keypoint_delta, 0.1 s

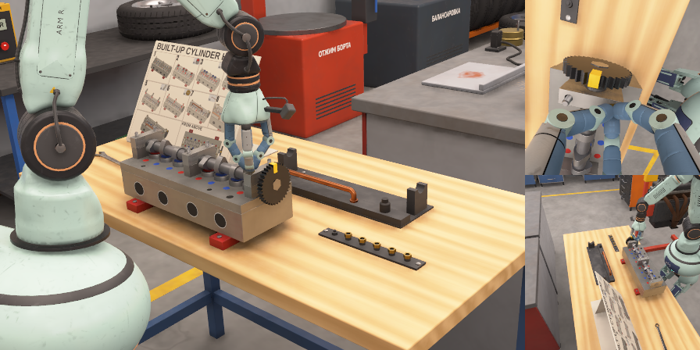R -55 489 1249, 0 100 1, -87 0 -49, 0, tips 0 -7 144, 7 4 145, -8 4 145. Base. Camera 655, -2 38 92, 100 6 0

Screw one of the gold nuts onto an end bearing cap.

R500504501501500499500500501t500505497i490494494m511495494 B500500500
